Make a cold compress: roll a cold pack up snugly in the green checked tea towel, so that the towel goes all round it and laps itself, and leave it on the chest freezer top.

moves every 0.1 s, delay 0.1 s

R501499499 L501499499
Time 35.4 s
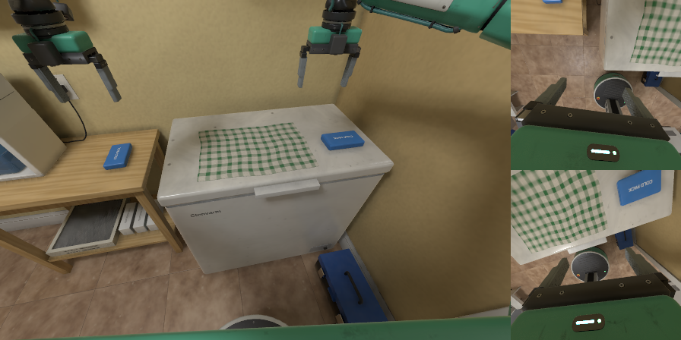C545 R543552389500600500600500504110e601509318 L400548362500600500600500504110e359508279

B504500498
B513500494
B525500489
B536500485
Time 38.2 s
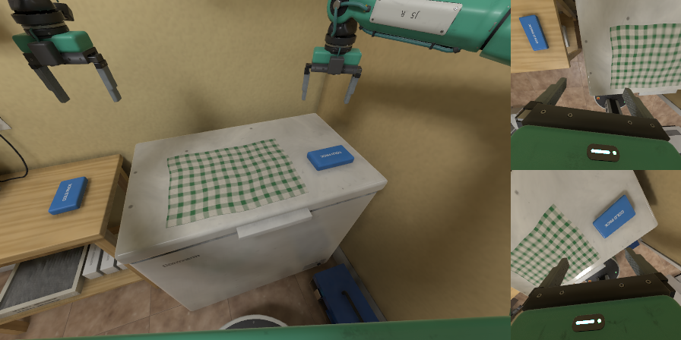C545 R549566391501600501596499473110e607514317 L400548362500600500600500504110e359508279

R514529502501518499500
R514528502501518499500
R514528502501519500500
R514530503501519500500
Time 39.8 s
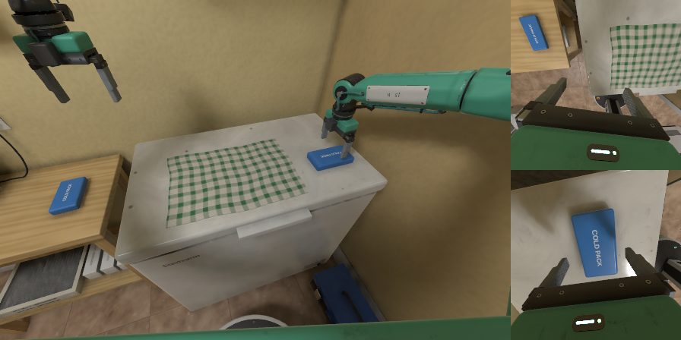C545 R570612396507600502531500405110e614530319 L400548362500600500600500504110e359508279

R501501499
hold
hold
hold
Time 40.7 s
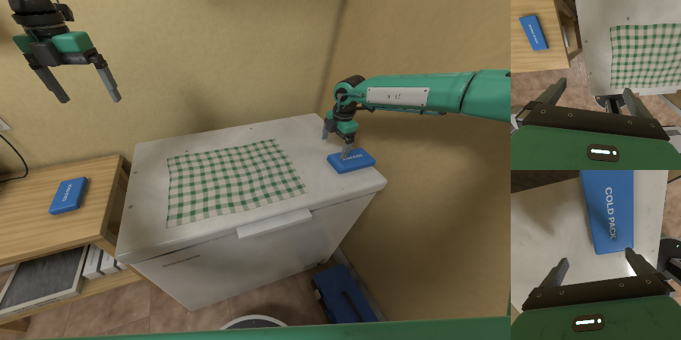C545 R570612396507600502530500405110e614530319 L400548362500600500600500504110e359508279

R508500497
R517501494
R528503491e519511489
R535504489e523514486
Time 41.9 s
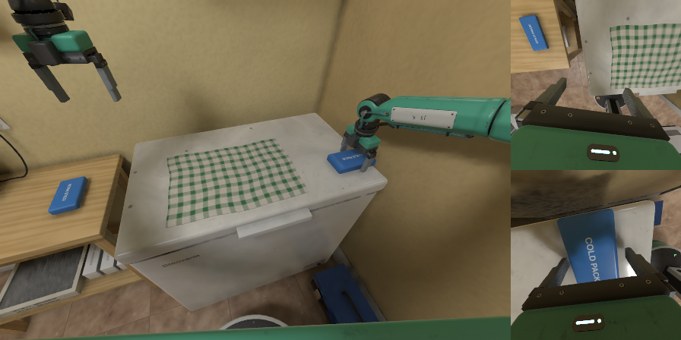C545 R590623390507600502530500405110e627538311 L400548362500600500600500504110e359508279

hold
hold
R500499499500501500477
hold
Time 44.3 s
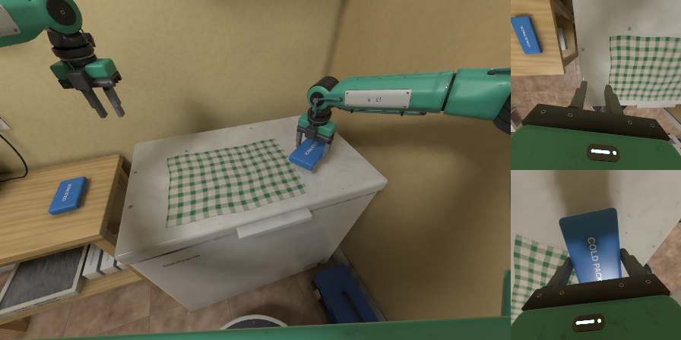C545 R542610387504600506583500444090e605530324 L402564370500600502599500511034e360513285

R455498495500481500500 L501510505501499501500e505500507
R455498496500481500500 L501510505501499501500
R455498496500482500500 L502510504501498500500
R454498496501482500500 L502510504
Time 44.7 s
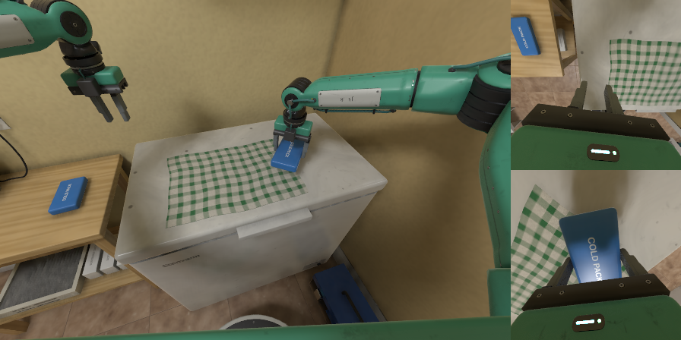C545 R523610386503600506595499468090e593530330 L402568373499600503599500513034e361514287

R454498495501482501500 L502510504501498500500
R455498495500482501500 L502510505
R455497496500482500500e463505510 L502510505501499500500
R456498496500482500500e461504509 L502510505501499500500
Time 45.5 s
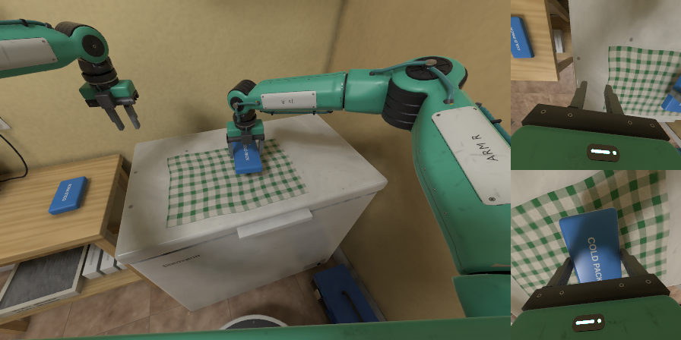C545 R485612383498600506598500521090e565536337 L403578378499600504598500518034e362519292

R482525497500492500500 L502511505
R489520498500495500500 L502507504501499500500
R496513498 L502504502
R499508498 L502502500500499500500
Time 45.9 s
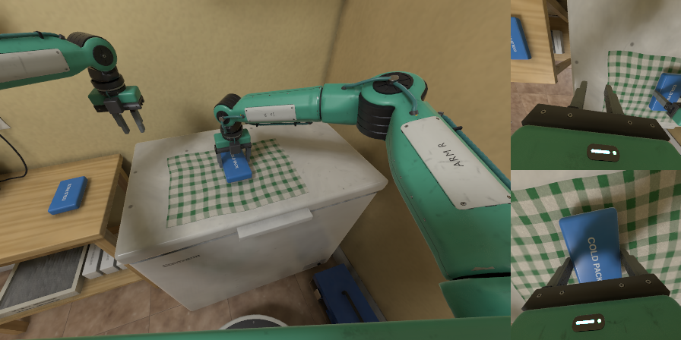C545 R477621382498600507595500531090e559542338 L404583381499600505598500520034e363521294

hold
hold
hold
hold
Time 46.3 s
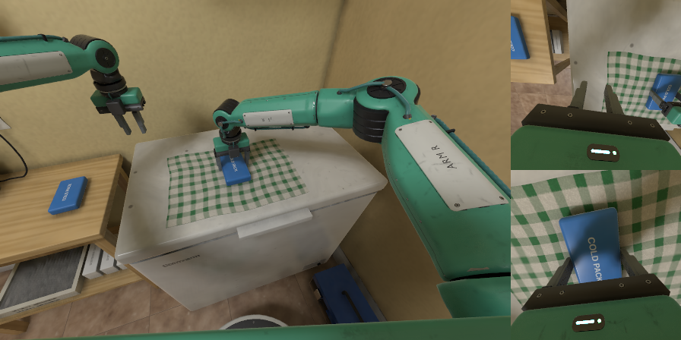C545 R477623382498600507595500531090e558543338 L404583381499600505598500520034e363521294

hold
R502498499 L502497498
R503498499
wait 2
L501499498
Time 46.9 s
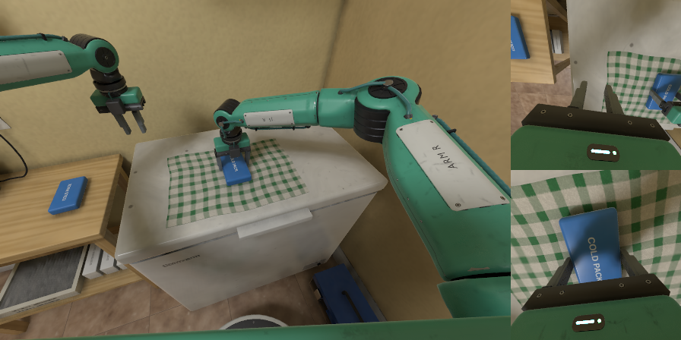C545 R477623382498600507595500531090e559543338 L404583381499600505598500520034e363521294

R501499499500500500518
L503504501
L505509504
R501498499 L506515506
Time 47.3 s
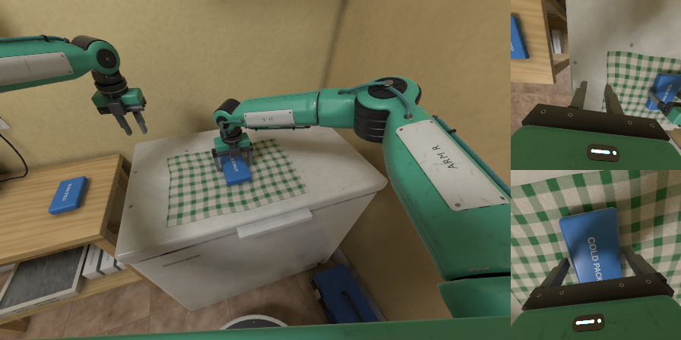C545 R478623383498600507595500531108e559543339 L405585382499600505598500520034e364522296

R501496499 L507518507
R501486499 L508519508
R500475498 L507518508e509507513
R491472488501499501500 L507517507e509506512
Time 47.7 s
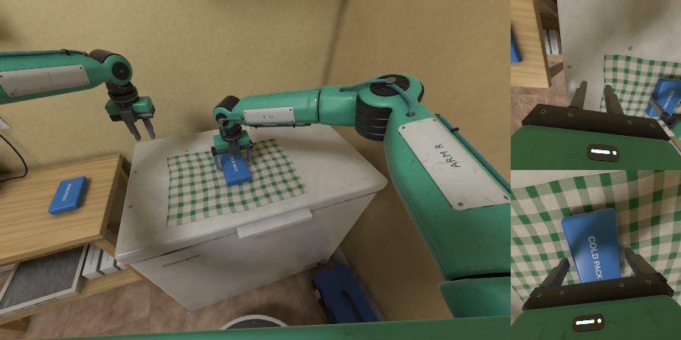C545 R477618382498600506595500531108e559540338 L407594385499600505598500520034e366525300

R480477476501498501500 L507515506e509505511
R471486467501497500500 L506515506
R467495463501496500500 L505515506
R464501460501496501500 L506516506
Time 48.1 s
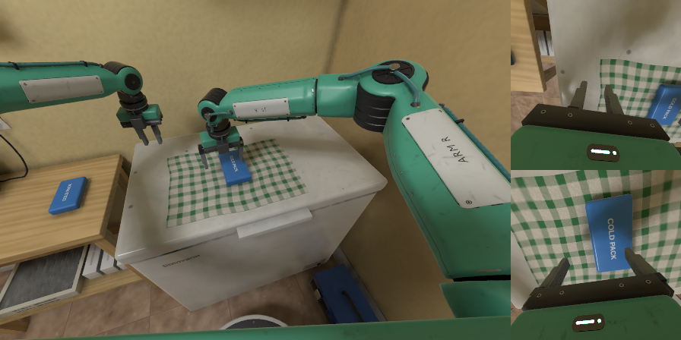C545 R466612371497600508594500535108e554535337 L409601389499600505598500520034e369527304

R464502460501496501500 L507516506
R465501460502497501500e470497496 L507515506
R465501460502497501500e469495494 L506515506
R465501460501496501500 L506514506
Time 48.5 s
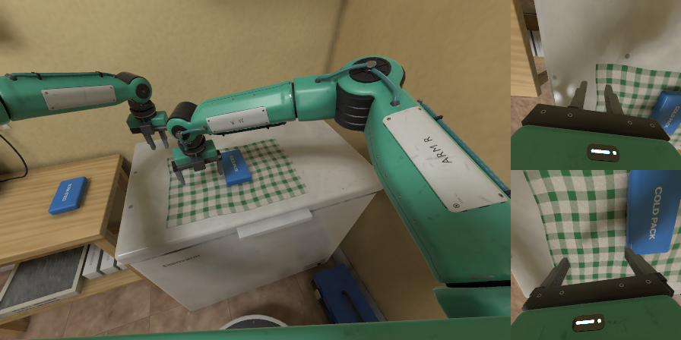C545 R453613356496599510592500539108e545534336 L412607391499600505598500520034e371530306

R465501461501496501500 L506513505
R469500465501497501500 L505511505
R474500469501497500500 L505509504
R481500477 L504507503
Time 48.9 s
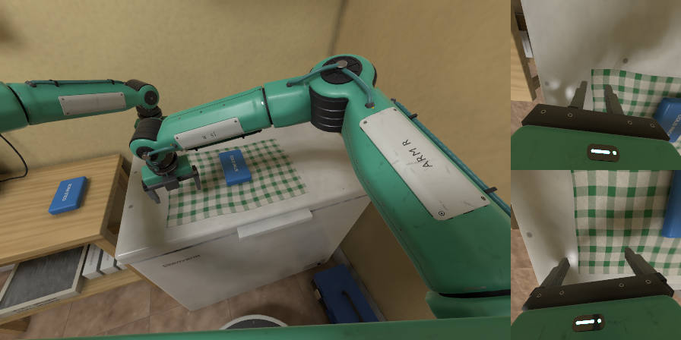C545 R438613340495599512590500544108e530533332 L414613394499600505598500520034e375534310

R488500484500499501500 L503504501
R494499492500499501500 L502502500
hold
R501499499
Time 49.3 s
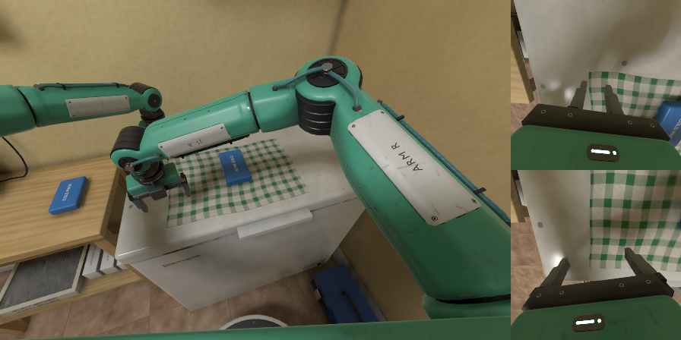C545 R434614336494599512589500545108e526533331 L414615395499600505598500520034e375535311

hold
R501500499500500500460 L501499498
R502504496500500500460 L501504496
R503510492500500500460 L501509493
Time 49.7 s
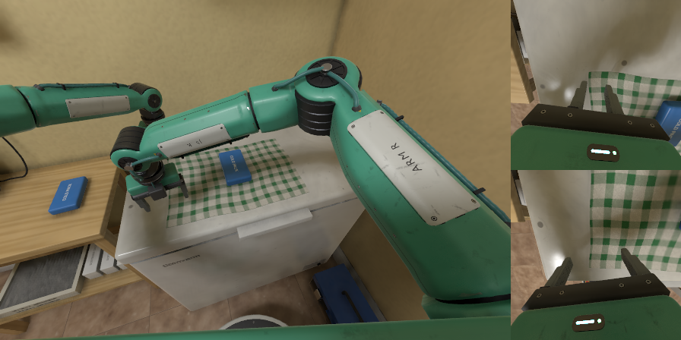C545 R434615335494599511589500545074e526533331 L414616395499600505598500520034e375535311

R503513491500500500460 L501513492
R503514491 L501514492
R503514494 L502514494
R502515496 L502513496
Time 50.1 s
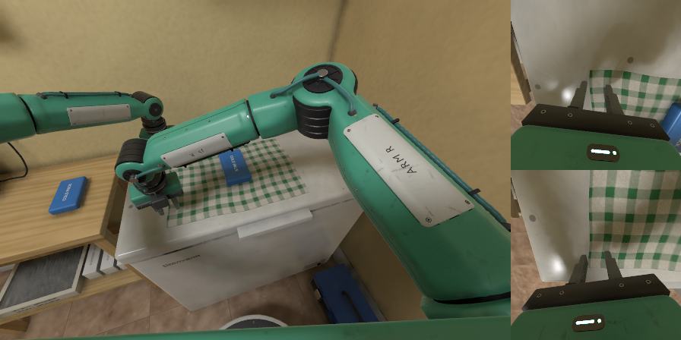C545 R435621332494599512589500545034e526536331 L415622392499600505598500520034e373538311

R501514498 L501512498
R501513499 L501510499
R501509499 L501507499
R501506499 L500507498
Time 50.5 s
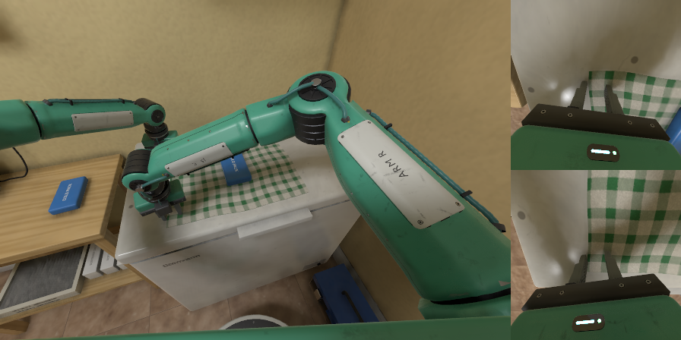C545 R435626332495599511589500545034e525539332 L415625392499600505598500520034e373539311

R501503500
hold
hold
R503503501500500500490 L502506499500500501466
R506502503500500500490 L506505500
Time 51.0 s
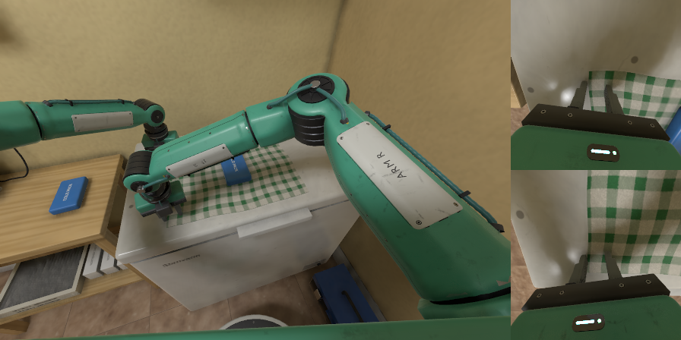C545 R435626332494599511589500545033e524540332 L414625392500600506598499520034e373540312

R509502504500500500490 L509504501
R510502504501500500490 L508503501
R508502502501500500493 L507503500
R505502501500500499493
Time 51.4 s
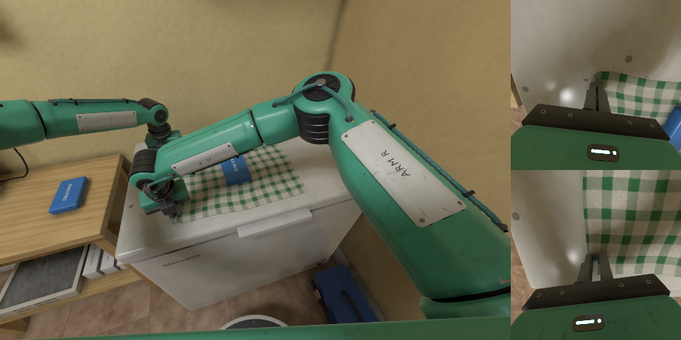C545 R437626334493599512589500545006e528539333 L418625393499600506598500521002e375540313

hold
R502502499500500499495
hold
R502502500500500500500
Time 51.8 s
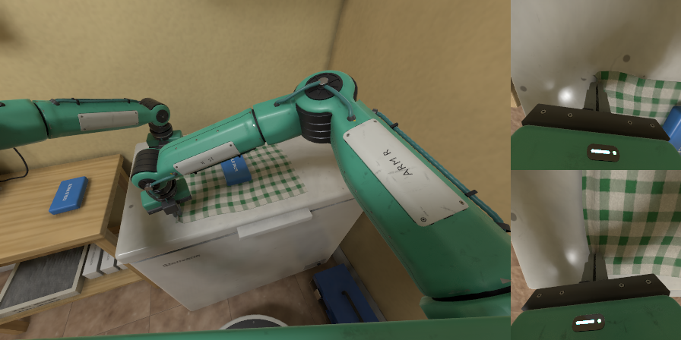C545 R438626334494599512589500545002e528539333 L418625393499600506598500521002e375540313

R504498501 L504498499
R510489503 L510490501
R517476505 L518476504502501500500
R525462507500501500500 L526462506503501500500e512484505
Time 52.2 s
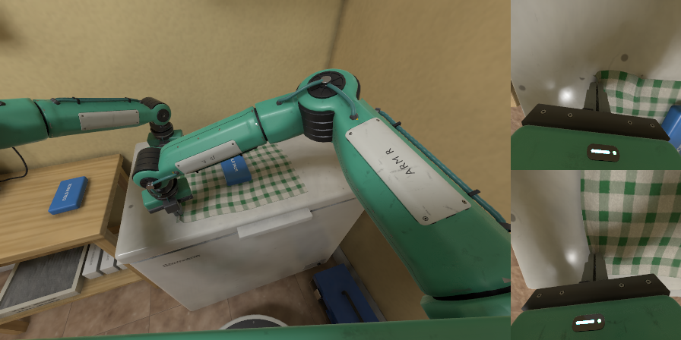C545 R440625334494599512589500545002e530538333 L420624393499600505598500520002e376539313

R531456509 L531455507503501500500e517480507
R535457511 L535455508503501500500e521481509
R537462512499500499500 L539460511503501499500e525484511
R541466513499501499500 L542465513503501499500e529487513
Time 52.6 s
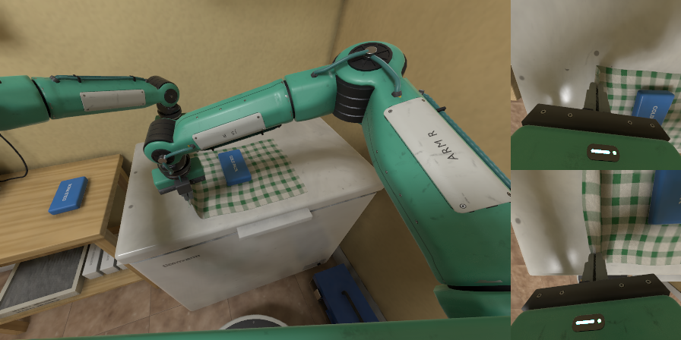C545 R453606339494599512590500544002e548525334 L434605397500599510598499519002e384529316

R545471514 L545471514503501500500e533490515
R548477514 L548476514504501500500e536493516
R550485515499501499500 L551485515505501500500e539498517
R551496516 L553496516505501499500e541504517
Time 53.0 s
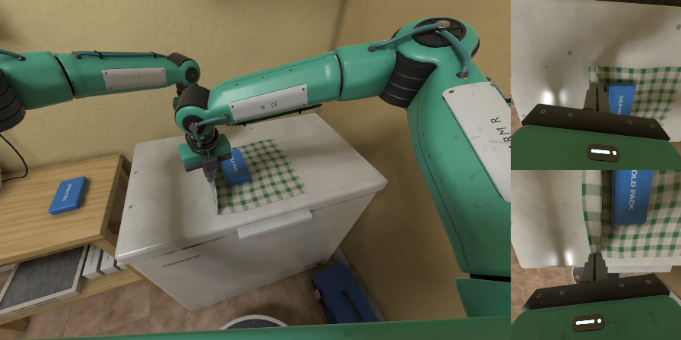C545 R472596345494599511590500544002e567520333 L453594403500599515598497517002e398525322

R551507516 L552507516505501499500e542509517
R550516515500501499500 L550516515505501499500e541514516
R547523514 L547523514506502499500e540519516
R543529513499501499500 L544529512505502499500e539523514
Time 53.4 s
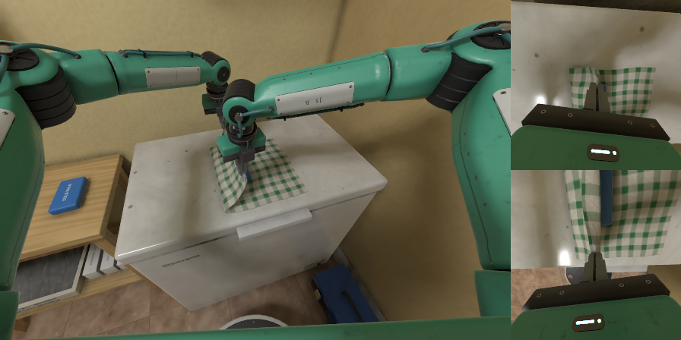C545 R492599352496599510591500543002e586524330 L474598410502598521599495516002e415530328

R537533512 L538533510505501499500
R531534510 L531535508504501499500
R522532507 L522533505503501500500
R513529504 L513529502503501500500
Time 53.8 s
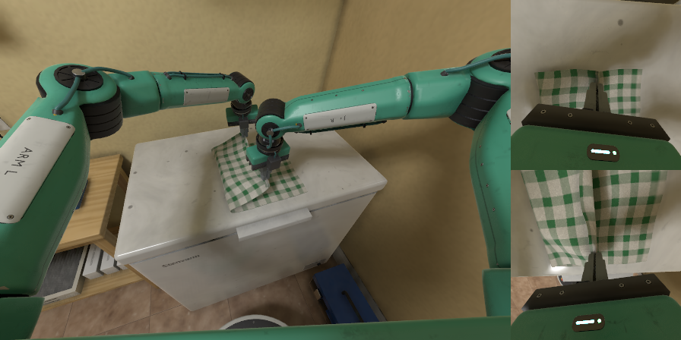C545 R507614357496600509591500542002e595533329 L489613414503596527599493514002e426540332

R505524502500501500500 L507523500
R501518501e496509503 L502518498e506511502
R499511500 L500511498
R499504499 L499504498
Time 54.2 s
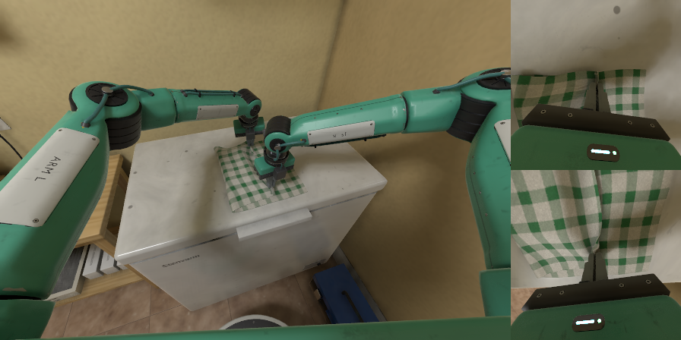C545 R510623358496600509591500541002e596536330 L492622415503596529599493513002e429543333

hold
hold
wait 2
R499499499 L499500499
R498499499 L498500499
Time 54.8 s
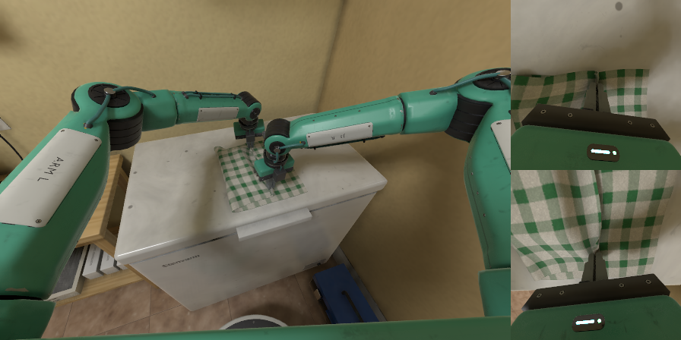C545 R510624358496600509591500541002e596536330 L492623415503596529599493513002e429544333

hold
hold
L500499499
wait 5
R500499499500500499532 L500499499501500500532
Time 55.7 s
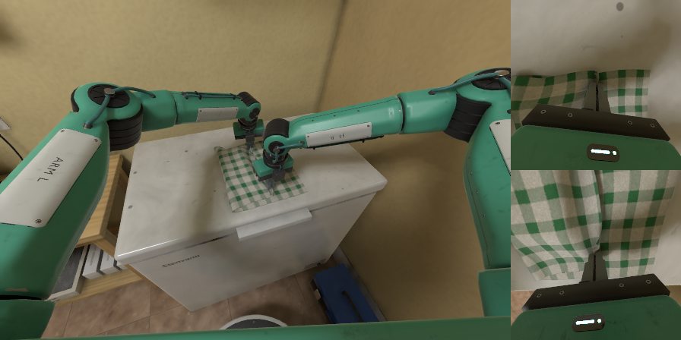C545 R509624358496600509591500541002e595537331 L491623415503596529599493513002e429544333

hold
L499498499
hold
hold
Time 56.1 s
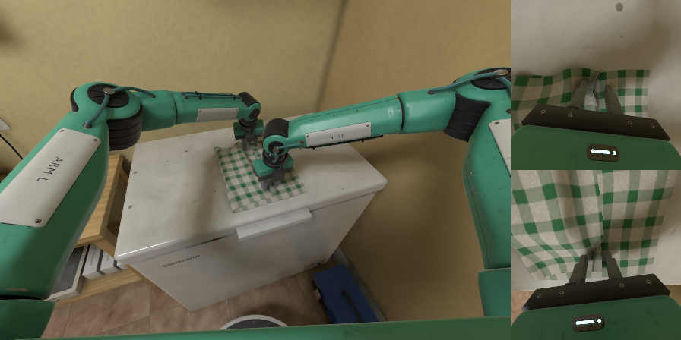C545 R509624358497600509591499541034e595536331 L491623415503596529599493513034e428544333

R499498499 L500498499
R502491501 L503491500
R508480503501501500500 L508480503501501500500
R519478507501503501500 L518479509506502502500
R533487512500505501500 L530489517512504504500
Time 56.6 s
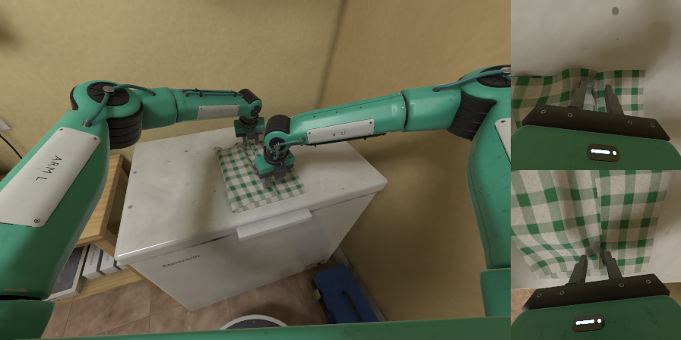C545 R512619359497599510591499540034e599534328 L494618416503595531599493512034e432542333

R541498516500506500500 L538500521515505505500e545509500
R540504517500506500500 L537505521514505505500e547512498
R532504513500504500500 L530505517512504504500
R522503508500503500500 L521503511509503503500
